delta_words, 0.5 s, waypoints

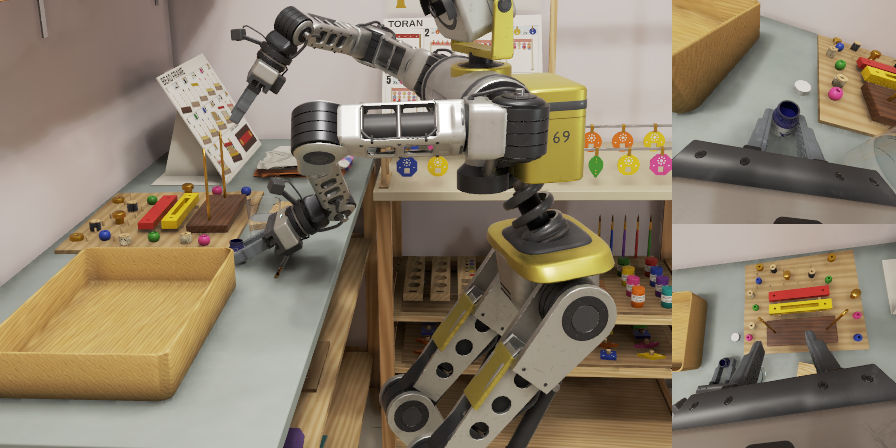R -213 355 1843, -59 81 -4, -6 0 100, 58. L -203 575 1616, -88 47 1, 1 0 100, 31. Base. Camera 591, -1 31 95, 100 4 0

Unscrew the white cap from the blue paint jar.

L down 1 open 27 B500500500
